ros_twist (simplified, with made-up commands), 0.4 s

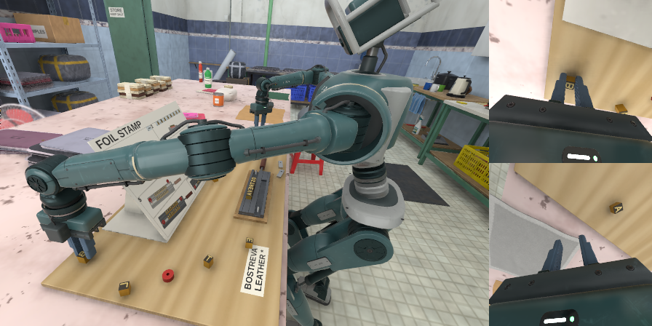R 435 -286 101, 1 0 -100, 46 89 0, 32. L 517 579 35, 0 1 -100, -96 -27 0, 17. Base. Camera 57 746 480, 35 -80 -48, -90 -43 6

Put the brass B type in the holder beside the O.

right_twist: {linear: {x: 0.000, y: 0.000, z: 0.000}, angular: {x: 0.00, y: 0.00, z: 0.00}}
right_gripper: {position: 0.032}
left_twist: {linear: {x: -0.002, y: 0.049, z: 0.139}, angular: {x: 0.00, y: 0.00, z: 0.00}}
left_gripper: {position: 0.009}
cmd_vel: {linear: {x: 0.000, y: 0.000}, angular: {z: 0.000}}
